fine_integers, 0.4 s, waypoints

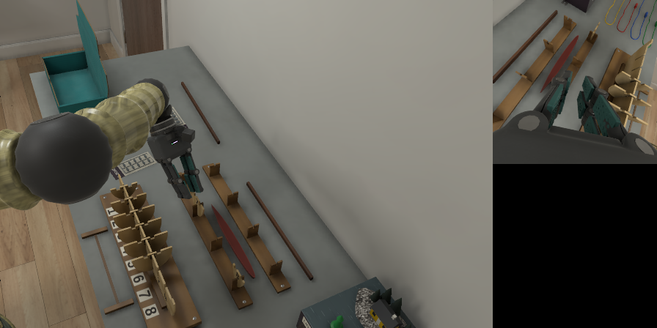R 762 -318 136, 6 -62 -79, -100 -9 -1, 22. Camera 374 -966 948, 47 55 -69, 80 -59 8
76195,-31823,13580,19256,-17698,6724,2199

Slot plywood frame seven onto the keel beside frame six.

79132,-30190,11624,16804,-19637,5832,2200
